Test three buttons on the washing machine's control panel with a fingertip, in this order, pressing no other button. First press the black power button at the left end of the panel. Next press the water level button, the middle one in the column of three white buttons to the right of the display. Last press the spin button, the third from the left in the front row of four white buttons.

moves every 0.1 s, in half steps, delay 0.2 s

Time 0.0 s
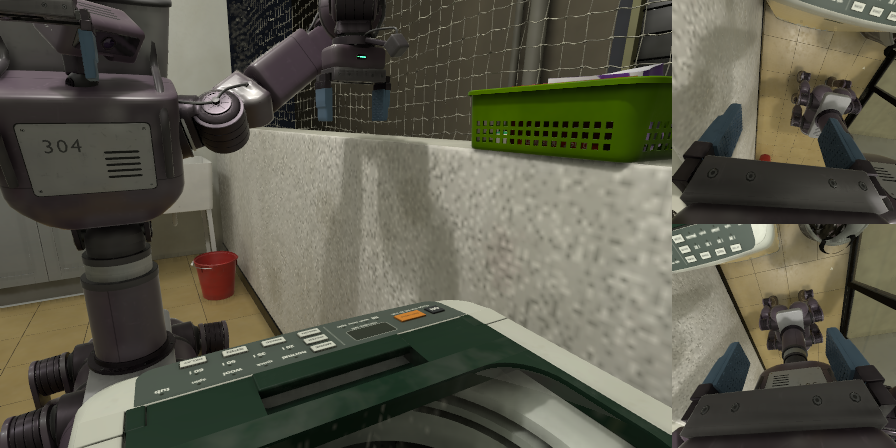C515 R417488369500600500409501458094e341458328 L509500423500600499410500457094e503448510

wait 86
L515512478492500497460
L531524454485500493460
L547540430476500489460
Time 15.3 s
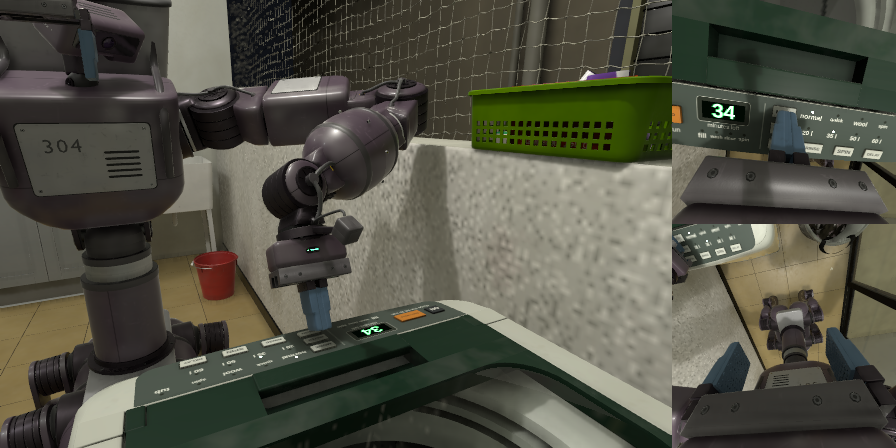C515 R416488369500600500409501458094e341459327 L497564361520589458410500457000e533496448

hold
hold
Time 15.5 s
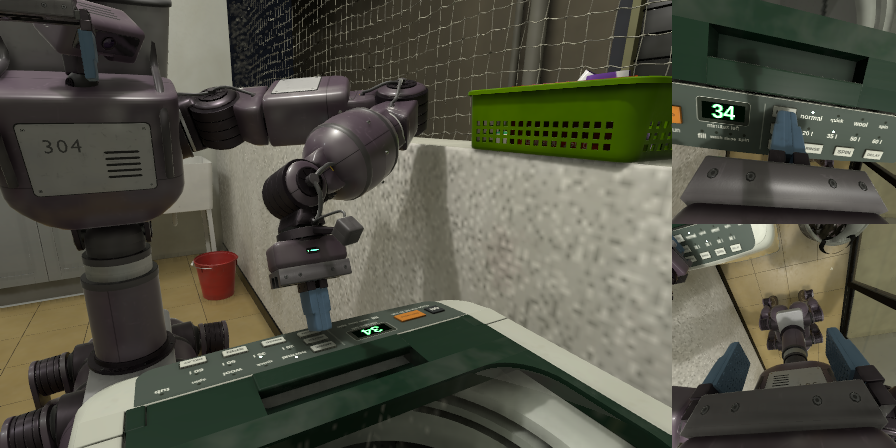C515 R416488369500600500409501458094e341459327 L497565361520589458410500457000e533496449

hold
hold
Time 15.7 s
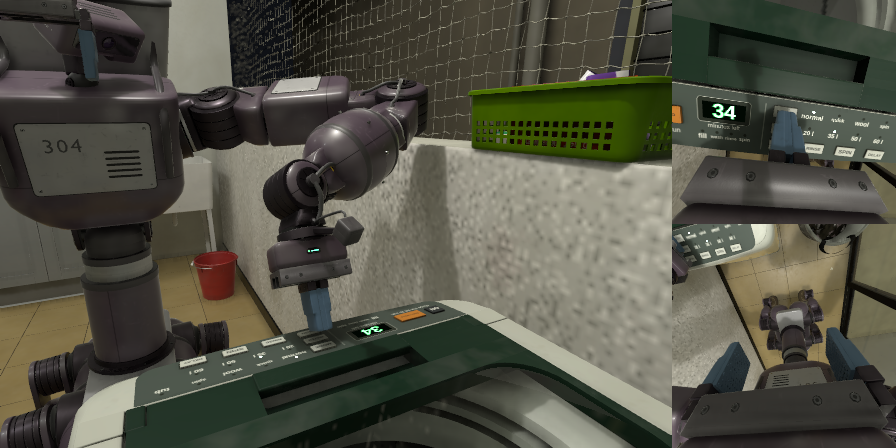C515 R417488369500600500409501458094e341459327 L497565361520589458410500457000e533496449

hold
hold
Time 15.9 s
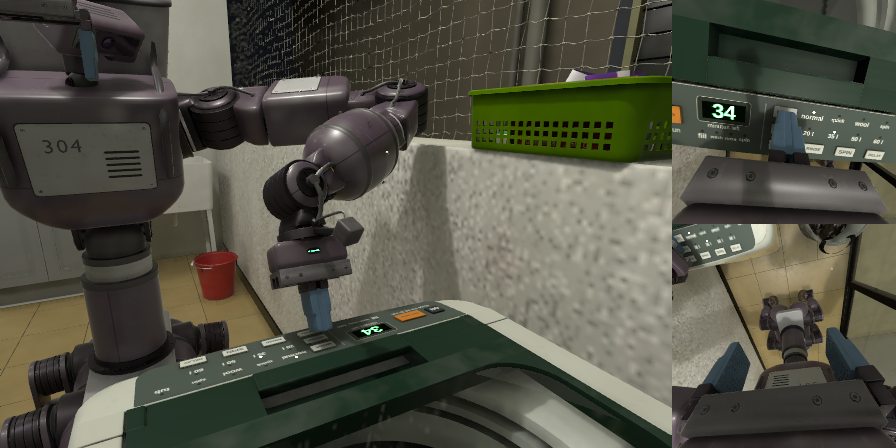C515 R417488369500600500409501458094e341459327 L497565361520589458410500457000e533496449

hold
hold
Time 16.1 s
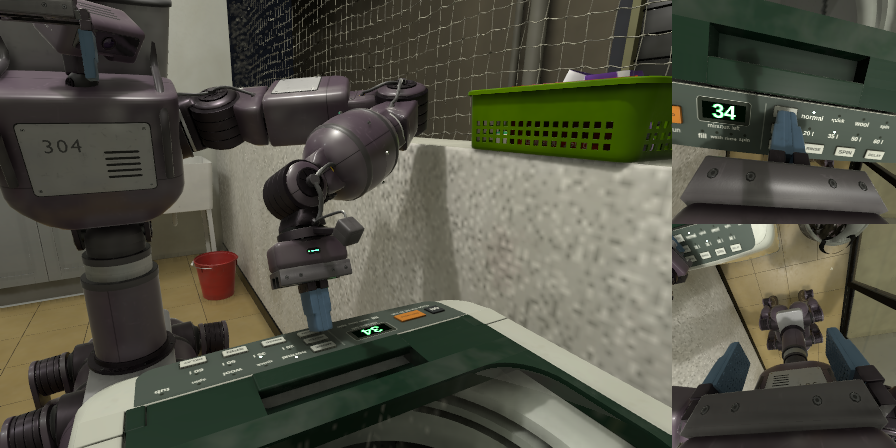C515 R417488369500600500409501458094e341459327 L497565361520589458410500457000e533496449

L499510496499498499500
L497518494497496500500
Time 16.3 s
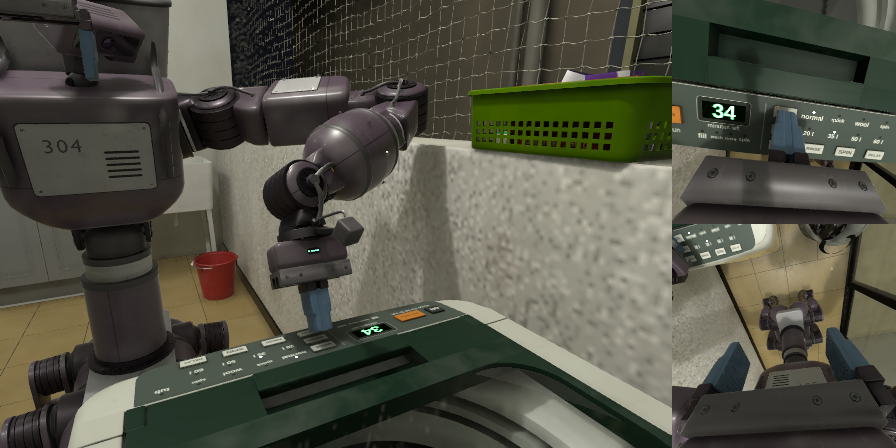C515 R417488369500600500409501458094e341459327 L497565361520589458410500457000e533496449

L497524494
L500520494
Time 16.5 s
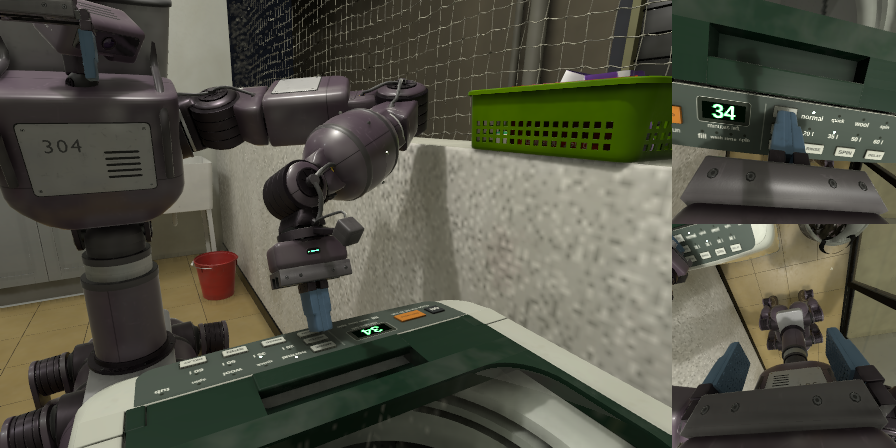C515 R416488369500600500409501458094e341459327 L497566360520588458410500457000e533498448

L502516496
hold
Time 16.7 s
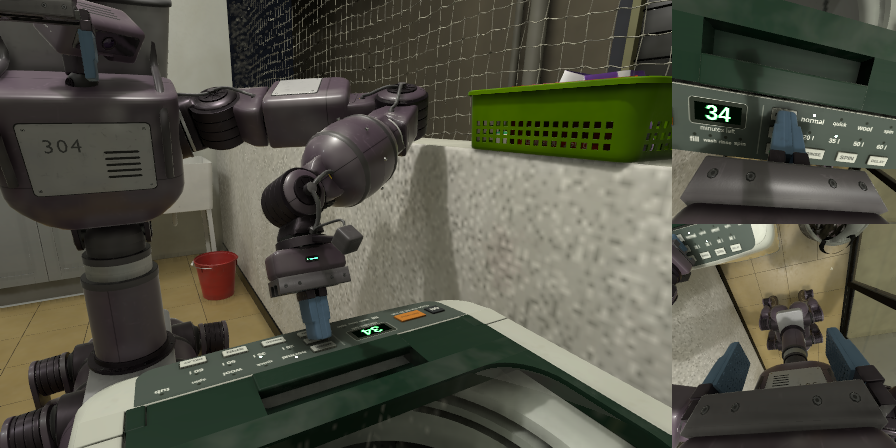C515 R417488369500600500409501458094e341459327 L496568360521588457410499456000e532499447

L500502500
L494486500
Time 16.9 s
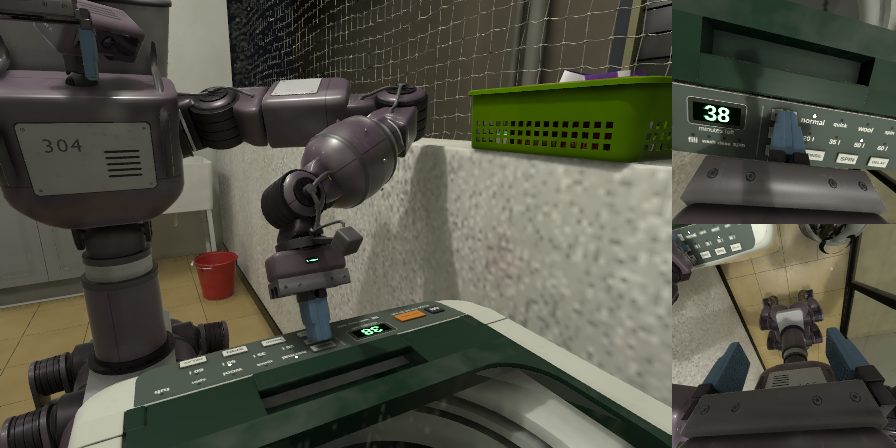C515 R416488370501600500409501458094e341459327 L496568360521588457410500456000e532499447

L469472496e498486486
L438464493499500499500
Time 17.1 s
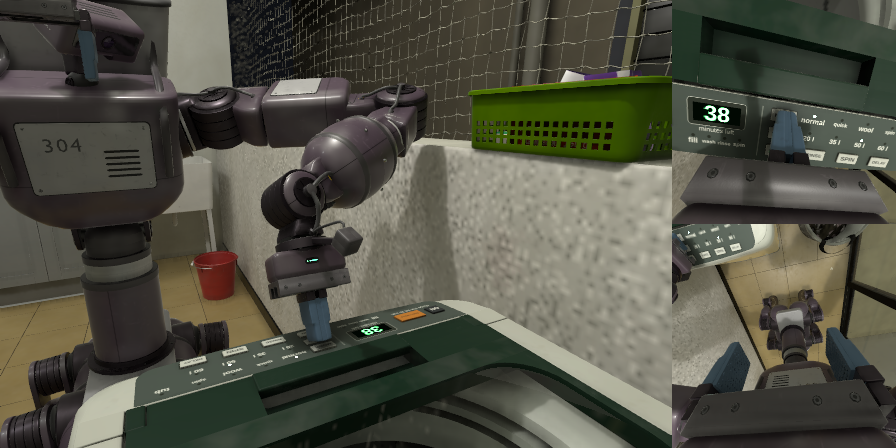C515 R417488369500600501409500458094e342459327 L496568360520588458410500456000e533498447

L411476485
L403496479
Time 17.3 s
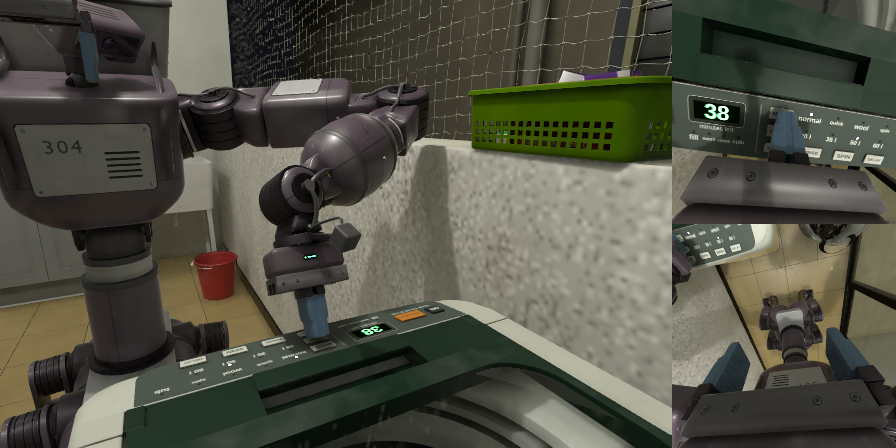C515 R416488369500600500409501458094e341458327 L491563359521588457410500456000e532497444

L413512478
L430516481e476526434
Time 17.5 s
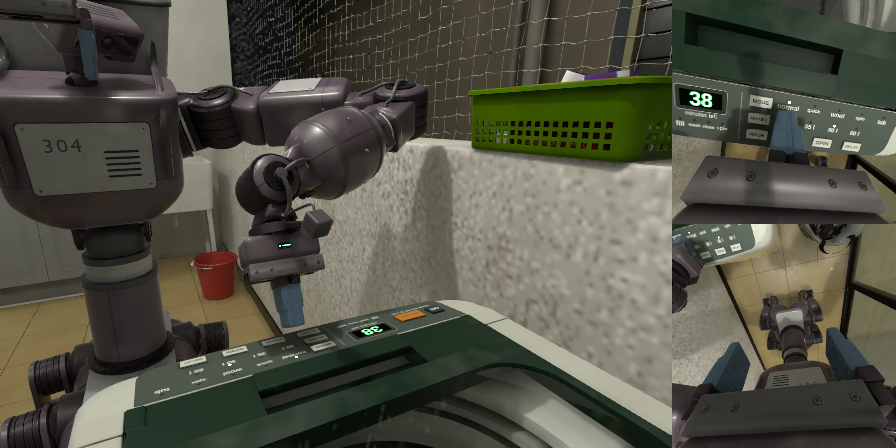C515 R416488369500600500409501457094e341459327 L483562358521588457410500456000e530500436

L459514489
L485512495
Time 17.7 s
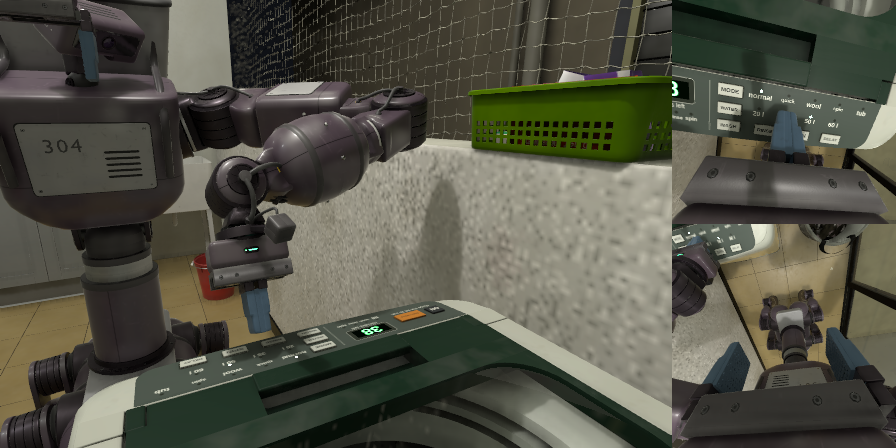C515 R417488369500600501409500458094e342459327 L475564355521588458410500456000e527503429

hold
hold
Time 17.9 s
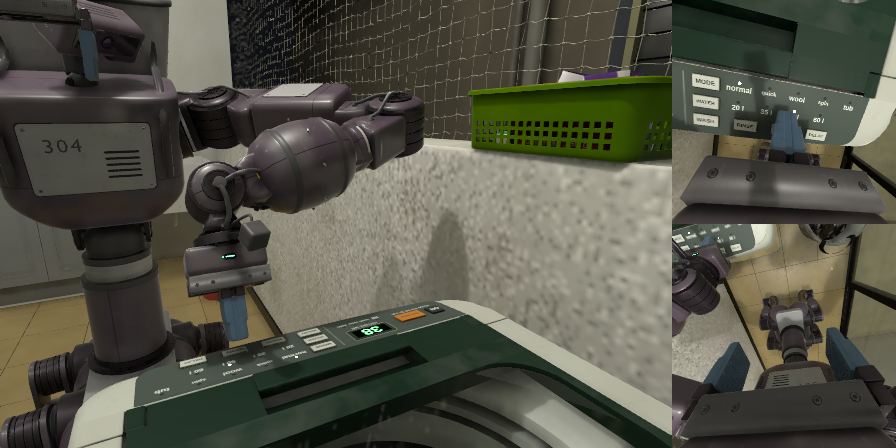C515 R416488369500600500409501458094e341458327 L471565354521588457410500456000e526504427

L500500500
hold
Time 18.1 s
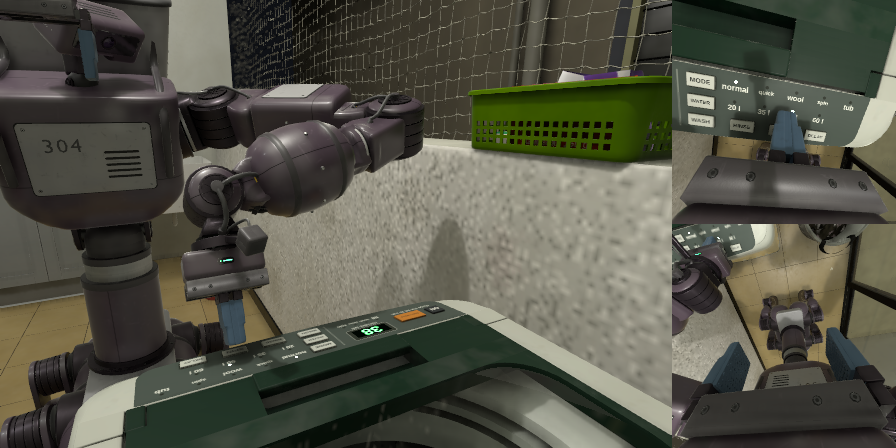C515 R417488369500600500409500458094e341459327 L471566354521588457410500456000e526504427

hold
hold
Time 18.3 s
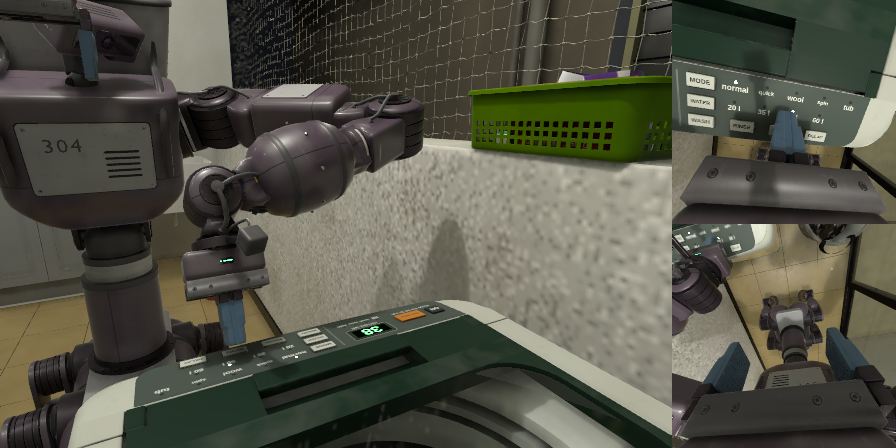C515 R416488369500600500409501458094e341459327 L471566354521588457410500456000e526504427

hold
hold
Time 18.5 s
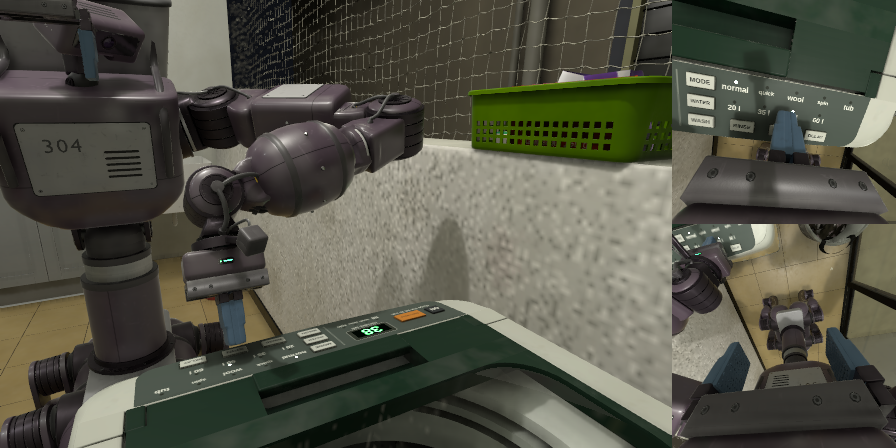C515 R417488369500600500409501458094e341459327 L471566354521588457410500456000e526504427

hold
L500510500
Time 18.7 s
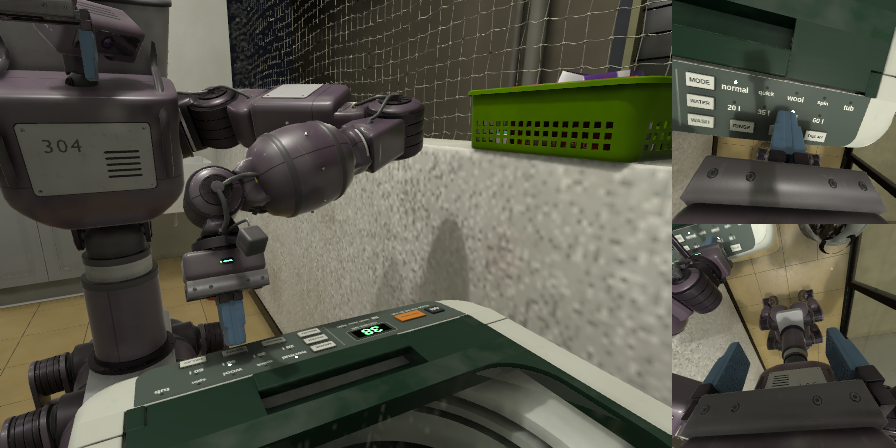C515 R416488369500600500409501458094e341459327 L471566354521588457410500456000e526504427

L499518499501500501500
L499524499
